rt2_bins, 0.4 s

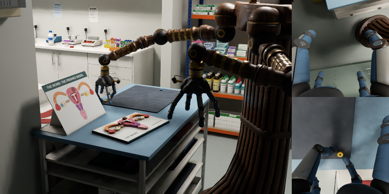R 811 -539 26, 0 0 -100, 99 15 0, 30, tips 0 -25 178, 146 0 158, 0 24 179, -144 0 160. L 479 431 234, 0 0 -100, -2 -100 0, 195, tips 0 110 179, 110 0 179, 0 -110 179, -110 0 179. Base. Camera 964 1904 774, -17 -94 -29, -98 17 1

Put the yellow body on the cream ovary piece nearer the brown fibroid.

0 128 128 128 128 128 128 229 128 132 128 128 128 128 128 124 128 128 128 128 128 128 128 128 128 128 0 128 128 128 128 128 128 128 128 128 128 128 128 128 128 128
